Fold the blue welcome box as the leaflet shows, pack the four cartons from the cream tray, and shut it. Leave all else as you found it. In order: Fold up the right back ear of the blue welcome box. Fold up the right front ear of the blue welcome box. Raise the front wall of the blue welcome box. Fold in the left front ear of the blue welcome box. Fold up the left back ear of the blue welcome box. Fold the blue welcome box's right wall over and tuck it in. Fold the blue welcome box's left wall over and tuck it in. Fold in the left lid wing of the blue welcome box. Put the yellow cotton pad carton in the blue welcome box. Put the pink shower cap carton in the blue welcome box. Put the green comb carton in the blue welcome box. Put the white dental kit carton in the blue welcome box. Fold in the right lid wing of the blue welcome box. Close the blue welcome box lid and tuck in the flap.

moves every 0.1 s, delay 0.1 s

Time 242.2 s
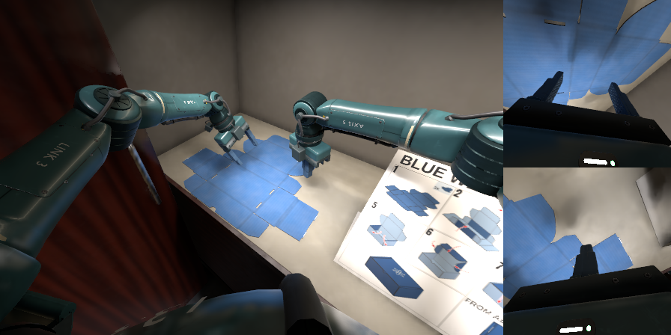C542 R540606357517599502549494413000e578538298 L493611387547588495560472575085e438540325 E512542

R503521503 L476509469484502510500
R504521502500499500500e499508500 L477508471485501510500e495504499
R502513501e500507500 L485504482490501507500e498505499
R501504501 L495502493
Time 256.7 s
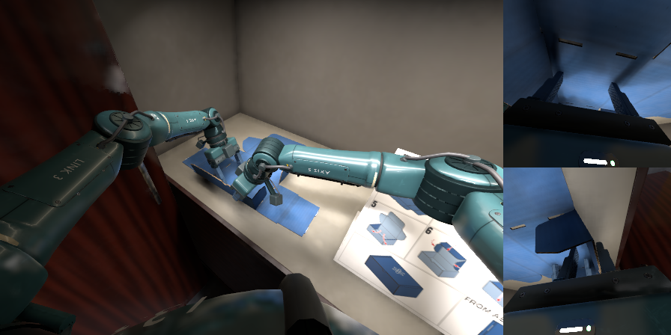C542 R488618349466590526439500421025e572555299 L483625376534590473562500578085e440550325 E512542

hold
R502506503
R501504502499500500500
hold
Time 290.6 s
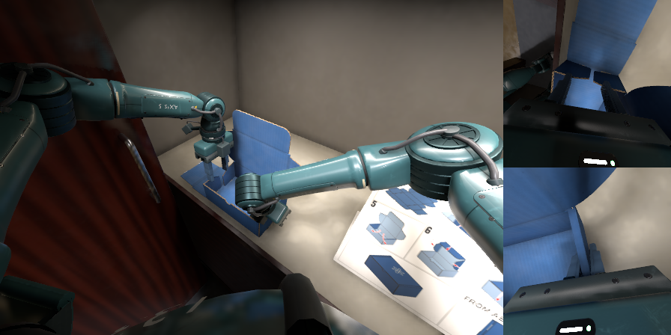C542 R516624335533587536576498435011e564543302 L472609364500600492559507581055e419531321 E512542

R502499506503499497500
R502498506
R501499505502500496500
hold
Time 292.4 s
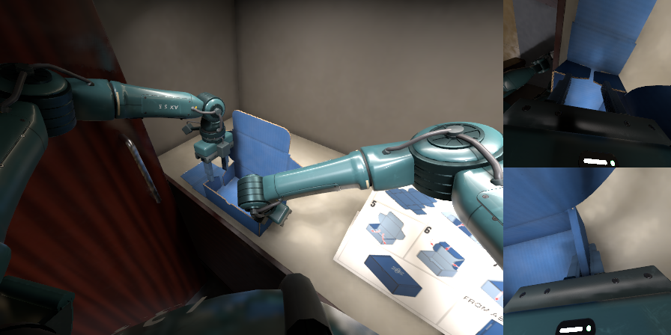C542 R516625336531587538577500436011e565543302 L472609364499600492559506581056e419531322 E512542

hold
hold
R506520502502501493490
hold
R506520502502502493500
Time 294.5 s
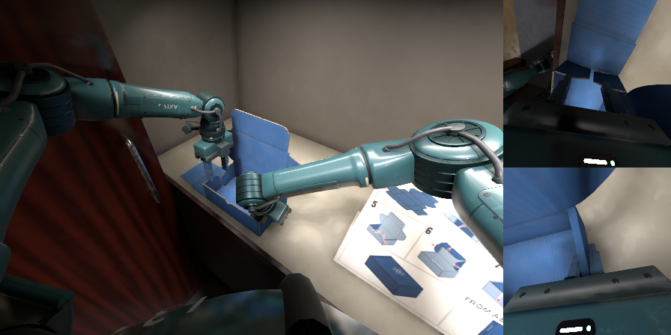C542 R516624335531587537577499436009e565542301 L472609364500600492559507581055e419531321 E512542

R500499501493500505500
R499499499489500508500
R497498498487501511500
R497498497486501512500
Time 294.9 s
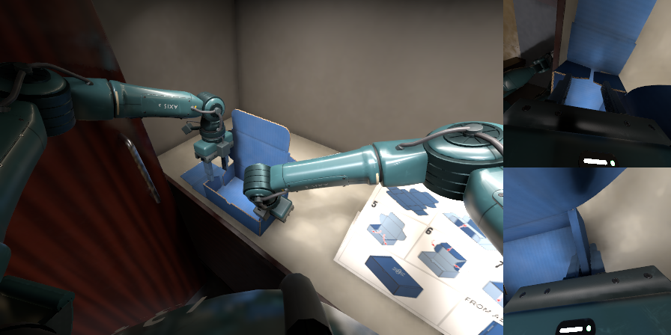C542 R515623334521595525578500437021e570543300 L472609363500600492559507581055e419531321 E512542

R496499497487500511500
R497500499492500507500
hold
hold
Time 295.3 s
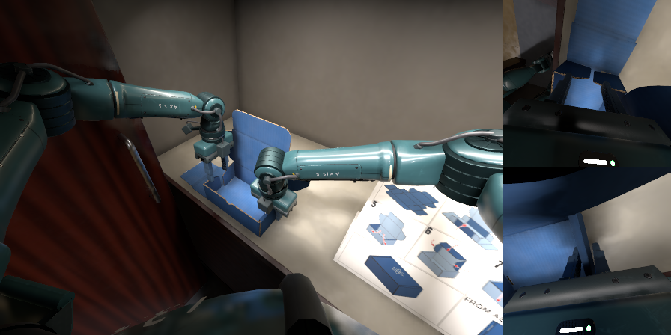C542 R514622333511598514577500437022e574544299 L472609363500600492559507581055e419531321 E512542

hold
hold
R500502500
R501503500
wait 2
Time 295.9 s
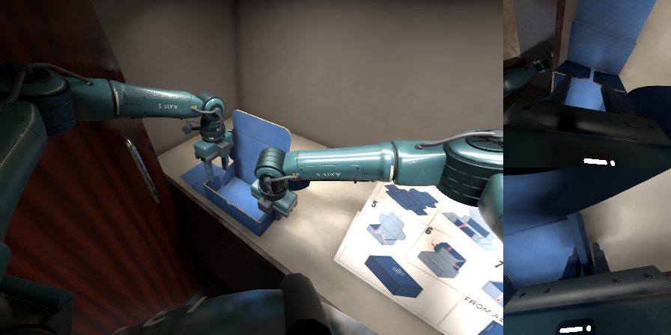C542 R514623333511598514577500437022e575544299 L472609364500600492559507581055e419531321 E512542

hold
R500506502498501498478
R500509501497501497500
hold
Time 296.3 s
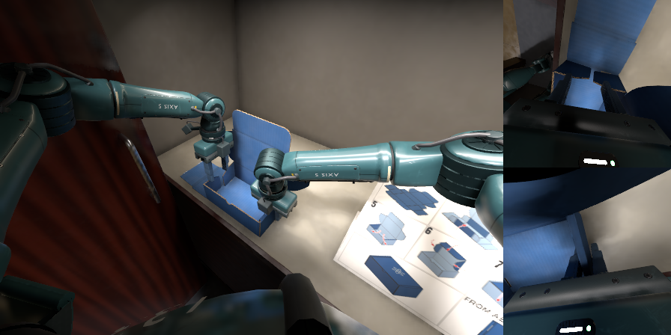C542 R514624333513598512577498436011e573545300 L472609364500600492559507581055e419531321 E512542

hold
hold
R500504501498501499504
R501503501499501498500
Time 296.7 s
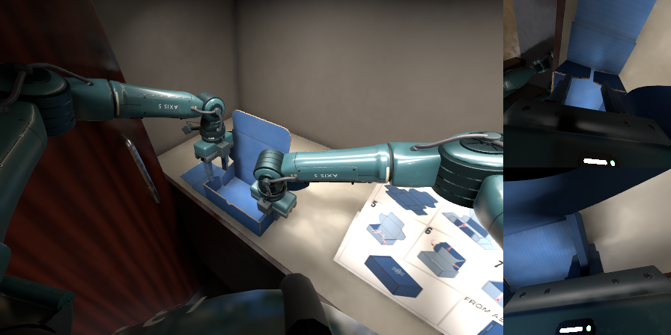C542 R514624333512598513577499437013e574545300 L472609364500600492559507581055e419531321 E512542

R502502504504500494500
R504500506510500490500
R505500507513501488500
R506501507512501488500
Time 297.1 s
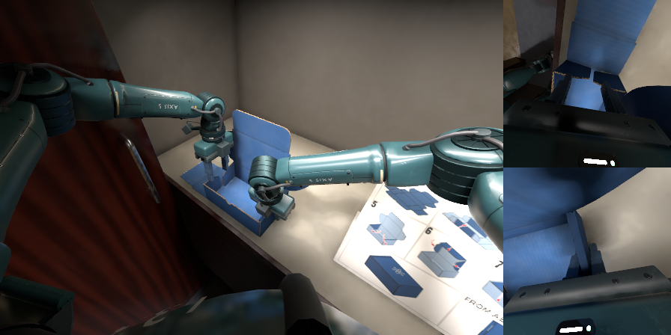C542 R515624334523594524577498436013e569543301 L472609364500600492559507581055e419531321 E512542

R506501508513501488500
R506500507512500489500
R504501504507500492500
hold
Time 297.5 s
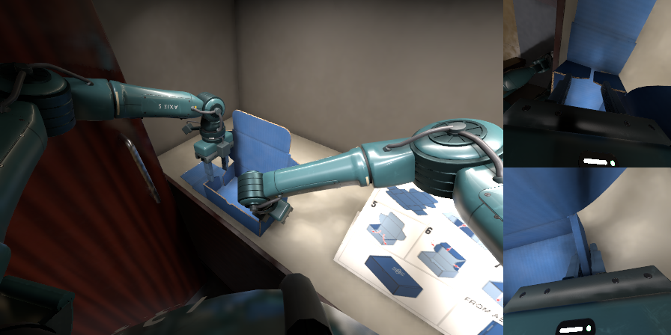C542 R517623337536585538576497435014e563542302 L472609364500600492559507581055e419531321 E512542

hold
R501505500499501499486
R501506499499501498500
hold
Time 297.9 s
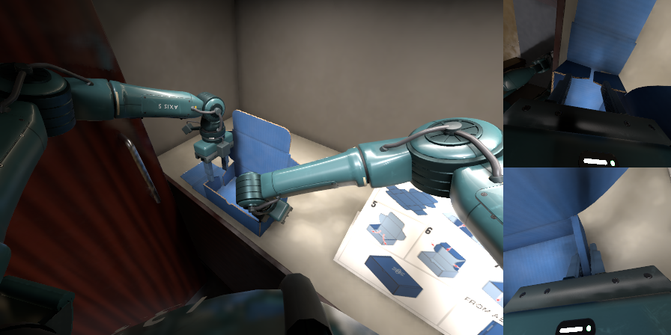C542 R517623337536585538576497435011e563542302 L472609364500600492559507581055e419531321 E512542

hold
hold
R503509499498502497497
R503512498
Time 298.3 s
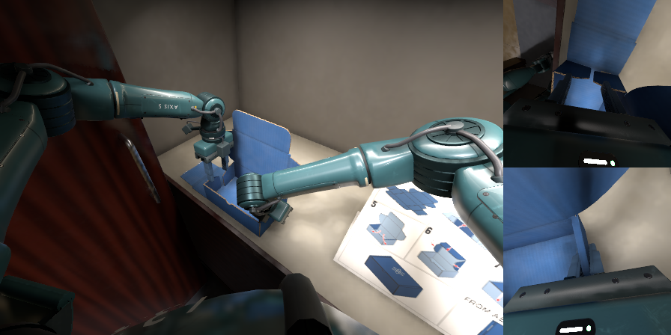C542 R517623337535585539577498436010e564541302 L472609364500600492559507580055e419531321 E512542

R504515498
R504519498
R504522498498502497507
R505524498
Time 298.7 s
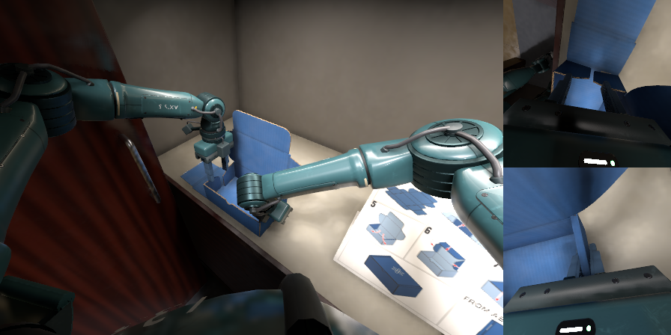C542 R517624337534586539577498436012e564542302 L472609364500600492559506581055e419531322 E512542

R505526498499502496507
R506527498
R506527498
hold
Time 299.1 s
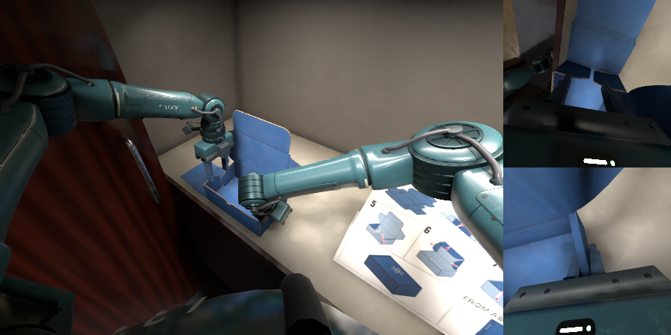C542 R517625337533587537576499436011e564543302 L472609364500600492559506581056e419531322 E512542

hold
R507526499501502494509
hold
hold
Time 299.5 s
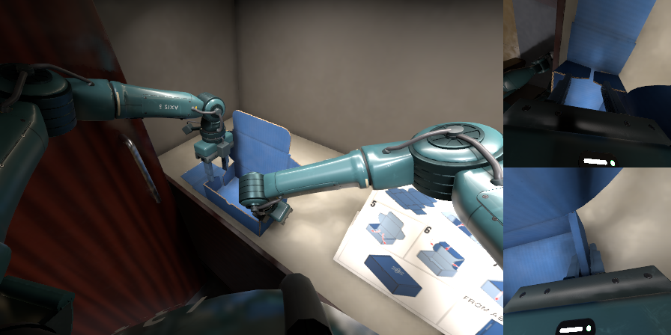C542 R517625337532587536576499435012e565543302 L472609364500600492559506581056e419531322 E512542

hold
hold
hold
hold
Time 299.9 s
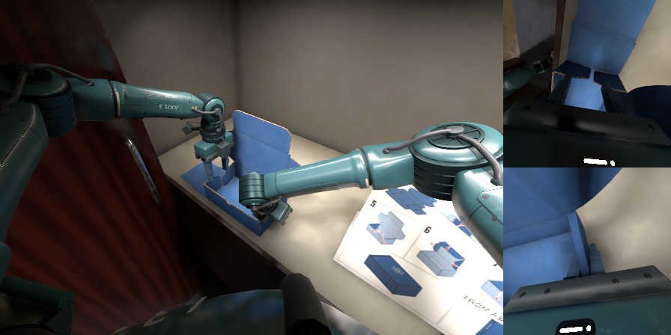C542 R517625337532587536576499435012e565543302 L472609364500600492559506581056e419531322 E512542

R506520500
R505515500502501493500
R504509500
R503505500503501494500
R502500500502501495509
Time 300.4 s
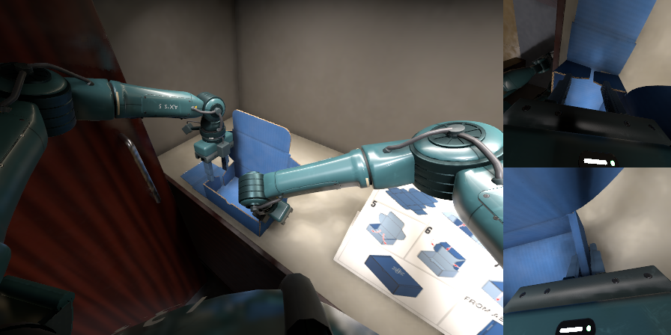C542 R517624336533587537576498436013e564542302 L472609364500600492559507581055e419531321 E512542

R501497500502501496500
R500498500
hold
hold
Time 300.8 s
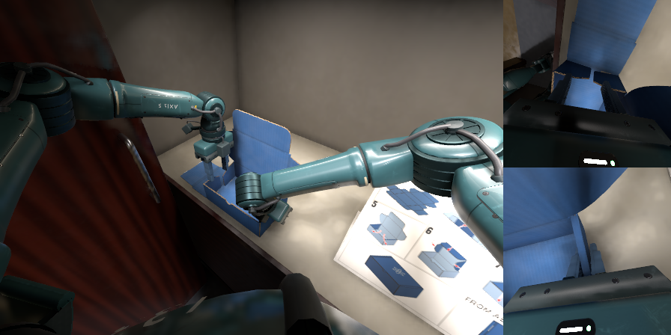C542 R517623336536585539576497435013e563541301 L472609363500600492559507580055e419530321 E512542

hold
hold
R501502500499500499490
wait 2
R502503499498502498495
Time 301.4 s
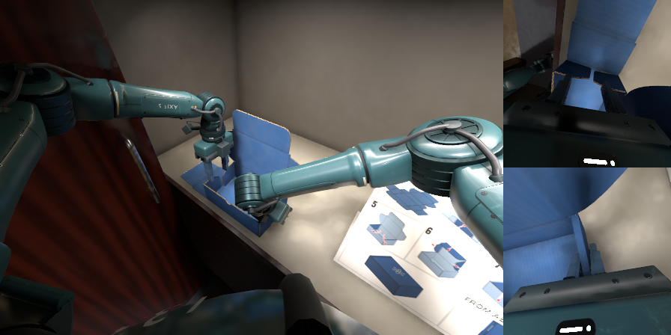C542 R517622336535585540577499436010e563541302 L472609363500600492559507580055e419531321 E512542

R502504499497502498495
R502504500497502498495
R502504500497502498495
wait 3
R503507499497503497500
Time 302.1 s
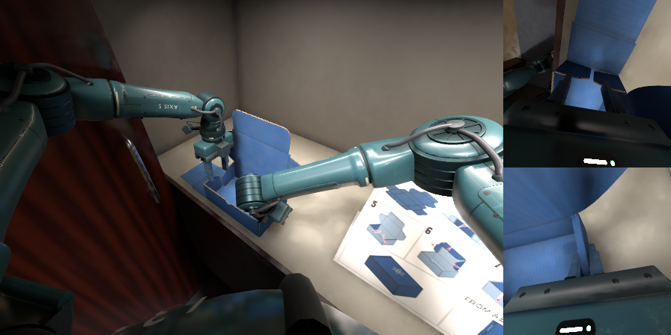C542 R517623336535585541577499436009e563541302 L472609364500600492559507580055e419531321 E512542

R504511498
R504513498
R505517497496504496500
R506521497
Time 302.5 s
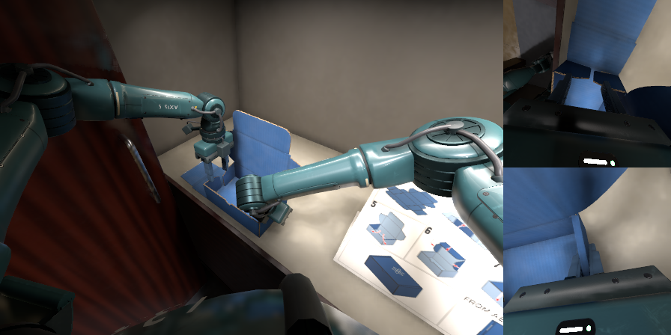C542 R517623337535585541577499436009e563541302 L472609364500600492559506580055e419531322 E512542

R507525496
R507528496495504496500
R508530495495504495500
R509530495
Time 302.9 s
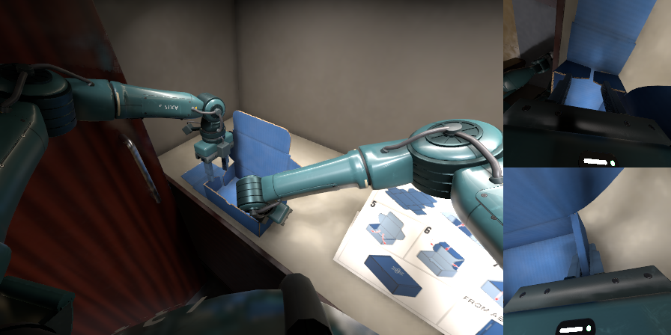C542 R517624337534585540577500436010e564542302 L472610364500600493559506580055e419531322 E512542

hold
hold
R500503504499500500500 L500503504499500500500
hold
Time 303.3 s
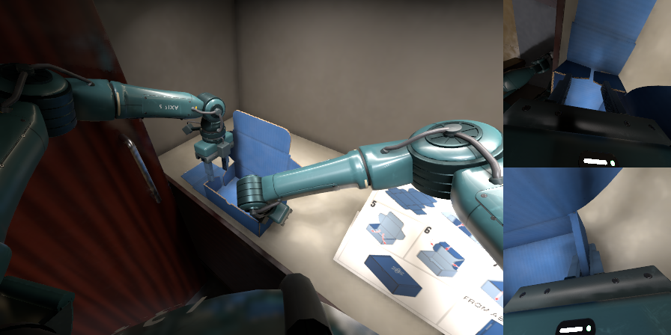C542 R517624336533586539577500436009e564542302 L472609364500600492559506580055e419530321 E512542

hold
R501502499
hold
hold
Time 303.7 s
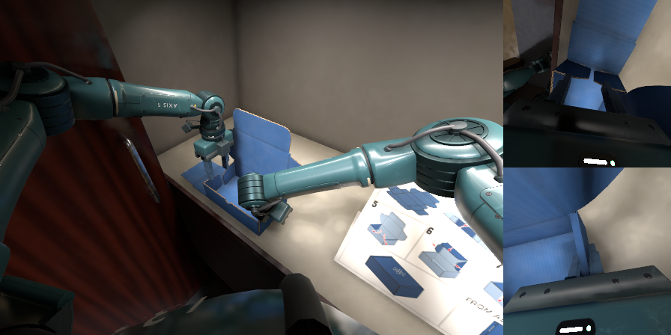C542 R516624336532586539577500436009e565541301 L472609364500600492559506581056e419530320 E512542

R502506499500501497500 L499506499
R503510499500501496500 L499508499
R504513498499502495500 L499510499
R505517497499502494500 L498512499
R506521497499503493500 L498514499
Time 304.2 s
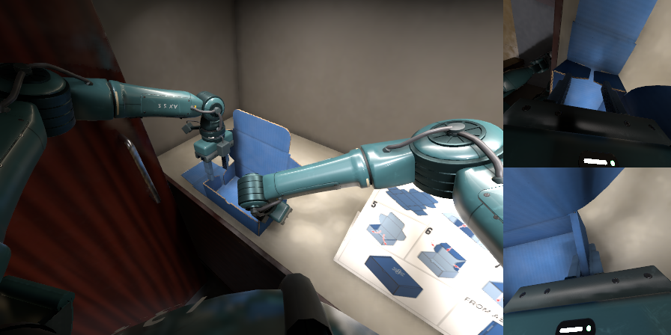C542 R516624337532586539577500436009e564542301 L472609364500600493559506581056e419531321 E512542

R507524496 L497516499
R507525496499504492500
hold
hold
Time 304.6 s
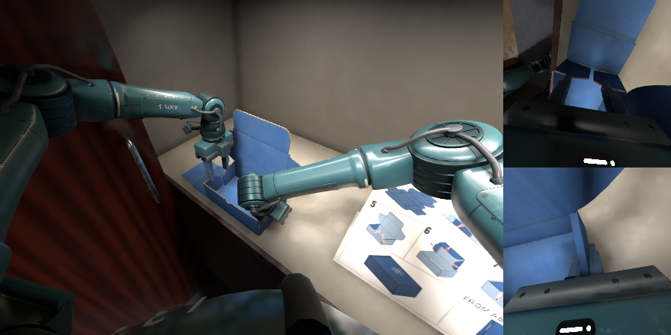C542 R516625337533586539577500436010e564543302 L472609365500600493559505581056e419531322 E512542

hold
hold
hold
hold
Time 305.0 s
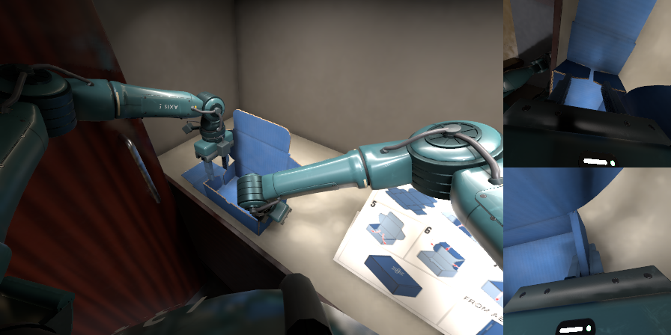C542 R516625337533586539577499436009e564543302 L472609365500600493559505581056e419531322 E512542

R506519497500503494500 L499509499499500501500
R505514498501502495500 L500502499
R503510499502501496500 L502491497
R502506500 L503481495
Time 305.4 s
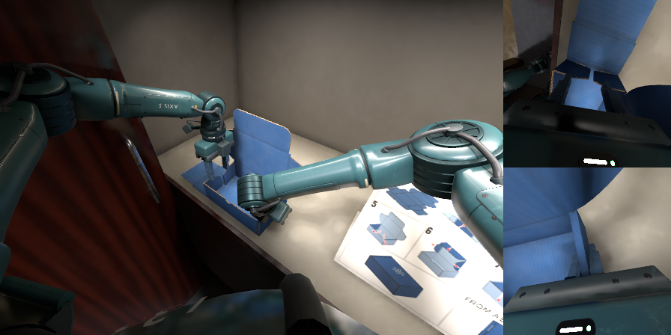C542 R517624336533586539577500436009e564542301 L472608364500600493559506581056e419530320 E512542

R502505500502500497500 L502483497
R502505500502500497500
L500501501
hold
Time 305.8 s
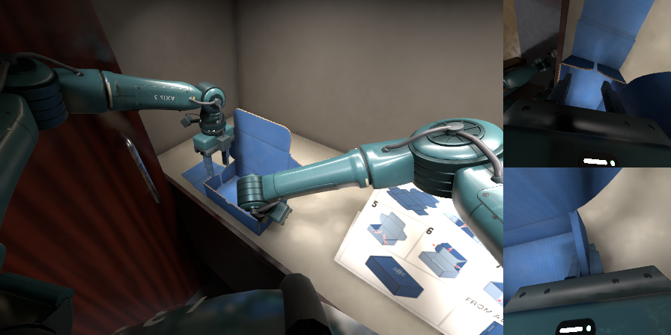C542 R517624336533586540577500436009e564542301 L473603362500600493559506581056e418527320 E512542

hold
hold
L500502501
hold
L500502501
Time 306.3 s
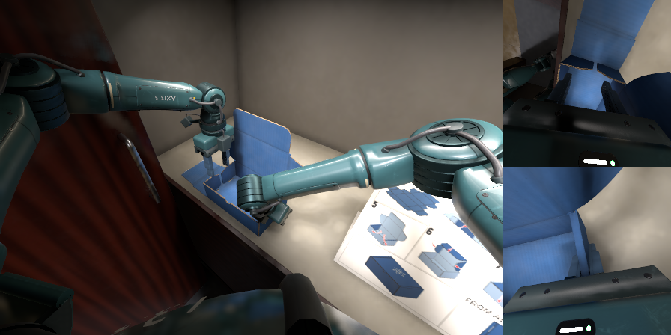C542 R516624336533586540577500436009e564542301 L473604362500600492559506581056e419528320 E512542

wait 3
R503506501 L501501501 B500500501
L503501503500501500500 B499499503
R505506502502501497500 L505501505 B498497506
R506506503502502497500 L507501506500502500500 B497496509
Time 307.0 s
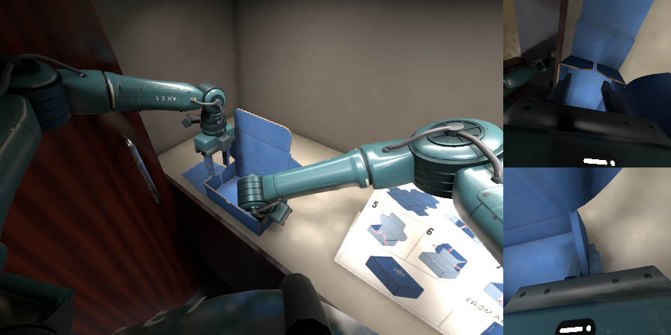C542 R517624336533586539576500436009e564542301 L474604363499600492560506580056e420528320 E512542

R509506504502503497500 L509501507500503500500 B496495513
R510506504502503497500 L510501509500503500500 B495494516
R511506504502504497500 L512501510500503500500 B495493518
R512506505501504497500 L513501511500504500500 B495492520
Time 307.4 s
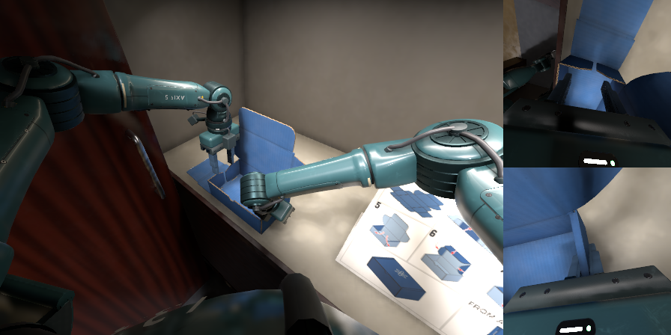C542 R520624338535586538574500433009e566542301 L477604366499600492562506578056e425529321 E512542

R512506505501505497500 L515501511500505500500 B494491521
R513505505502505497500 L515501511500505500500 B493491522
R513505505502505496500 L516501511500504500500 B493490523
R513505505501505497500 L516501512500504499500 B493490523
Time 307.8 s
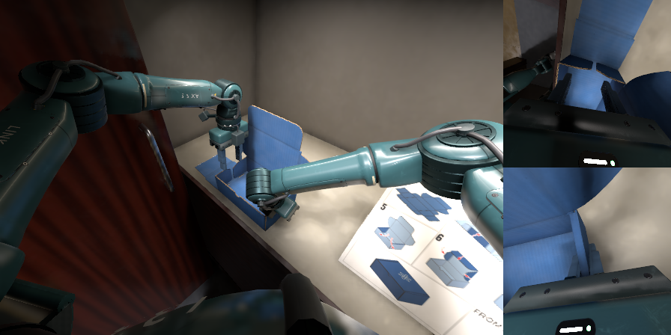C542 R523624339537586536570500429009e567542300 L483604370499600492567507574056e432531323 E512542

R513506505501505497500 L516501511500505500500 B494491523
R513506504501504497500 L515501510500504500500 B494492521
R512505504501504497500 L514501510501504500500 B494492520
R511505503501504497500 L513501508500504500500 B495493518
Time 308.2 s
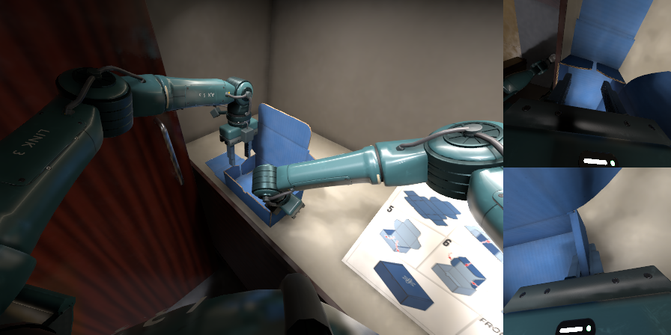C542 R528624341539586533565500424009e570542300 L490604375499600492572506569056e442534324 E512542

R510505503501503497500 L512501507500503500500 B495494516
R508506502501503497500 L509501506500502500500 B496495513
R506505502 L507501505500502500500 B497496509
R505505501501502497500 L505501503 B498497506
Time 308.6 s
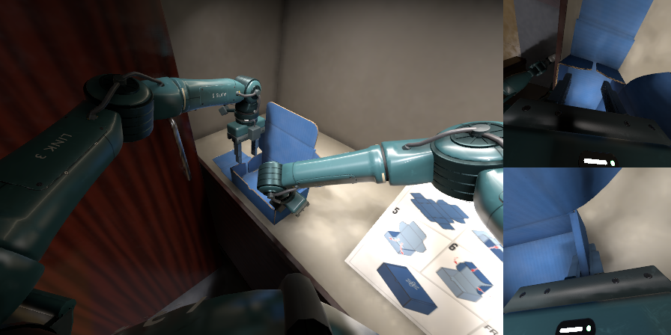C542 R532624342541586532561500421009e571542300 L495604377498600493575506566056e449536324 E512542

B499498503
L500501501
hold
hold
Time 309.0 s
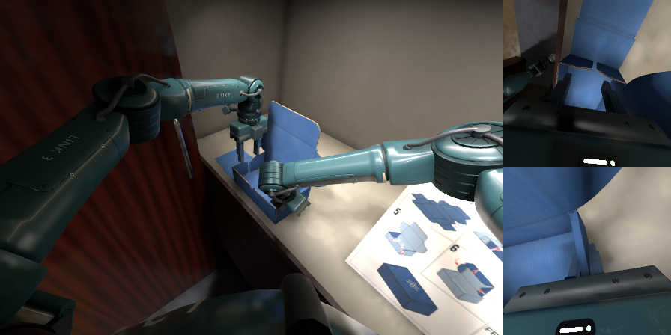C542 R532624342541586531560500420009e572542300 L496604378498600492575506565056e450536324 E512542

R500498501500500500500 L495498496500500500460
R502496501 L490495493500501500500
R511496502500496500500 L491496493501507499500
R523498503500493500500 L497500495502514497500
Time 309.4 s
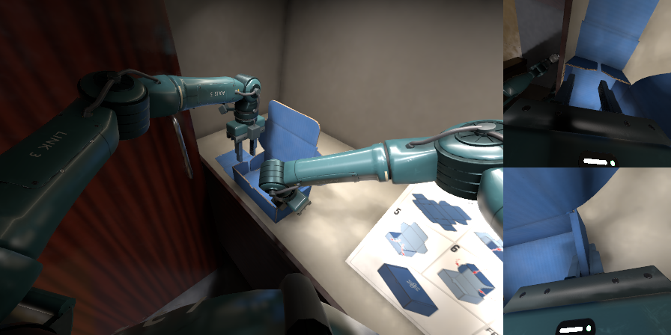C542 R534623342541586532562500422009e574541299 L493602375498600493578506562035e445534324 E512542

R530499504500491500500 L502503497502517497500
R530500504500491500500 L502503498502518497500
R529500504500491500500 L502503497502519497500
R529500504500491500500 L501503497503519496500
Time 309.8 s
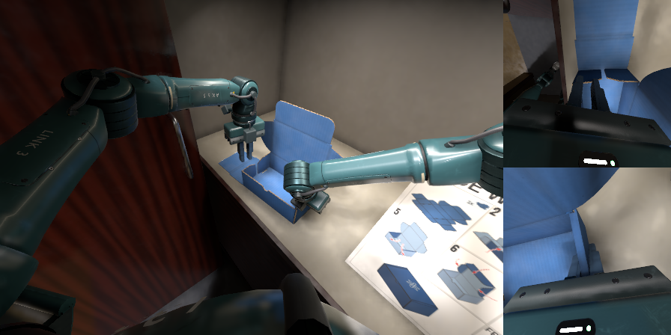C542 R546623344536586537572500431009e586538295 L494603374501600496592500540016e440534324 E512542

R529500504500491500500 L500504499503518497500
R529500504500491500500 L499505500502518498500
R529500504500491500500 L498506503502518498500
R530500504500491500500 L493508508503518499500
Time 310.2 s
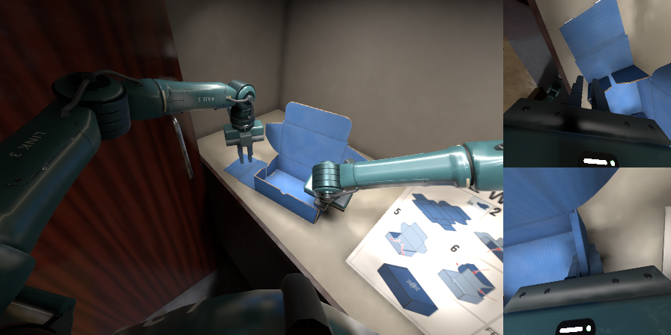C542 R559623346531586541581499441009e596535289 L493605374505600499599495513016e437535324 E512542

R530500504500492500500 L486513517505518503500
R528500504501492500500 L480519526505517506500
R517503502 L476525532505516507500
R506506501500498500500 L476528532505513507500
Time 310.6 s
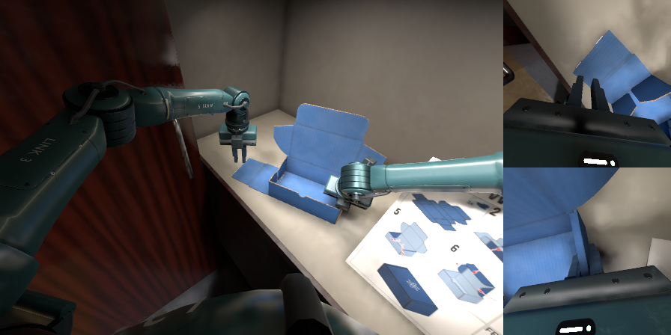C542 R569624347526586545587500450009e604535283 L485613384499600505599502488016e440540325 E512542

L484530520504508505500
L492532509
L499526503
L501517501
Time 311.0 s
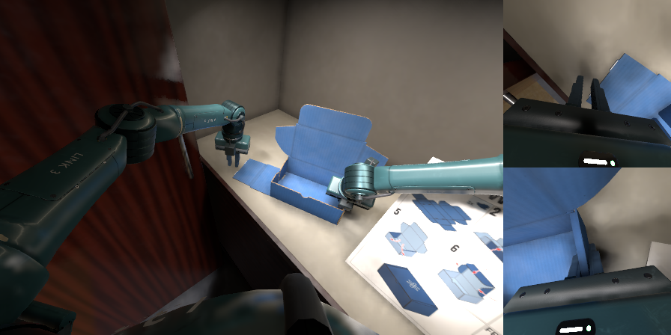C542 R569624347525586544587500451009e605535283 L481625389495600508598507481016e446549324 E512542

L500508500
hold
hold
R500505500 L503503502500501500500
R500507500 L507502504500502500500
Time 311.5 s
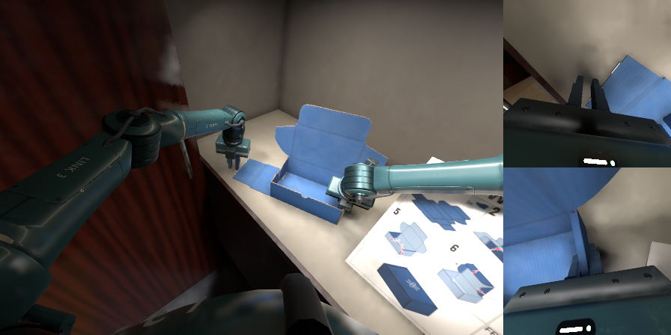C542 R569624347525586544587500451009e605535284 L481626390495599509598507481016e447550324 E512542

R500508500 L510502503
L510501500
L508498498
L505493498
